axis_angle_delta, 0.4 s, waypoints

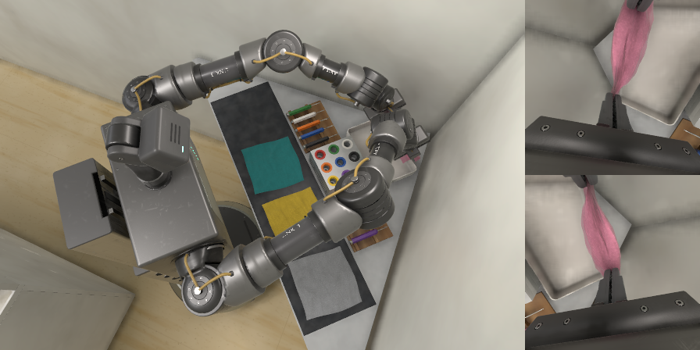R 753 -82 949, 48 0 -88, 88 -1 48, 2. L 754 52 948, 48 -1 -88, -88 1 -48, 3. Base. Camera 199 -353 1969, 9 35 -93, 92 -38 -6

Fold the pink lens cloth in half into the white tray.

right position: 0.6 0.0 -2.1; rotation: 0.03 -0.95 -0.33 0.1; gripper: 0.4
left position: 0.7 0.0 -2.0; rotation: 0.39 -0.92 0.08 0.1; gripper: 0.4
base: 0.0 0.0 0.0
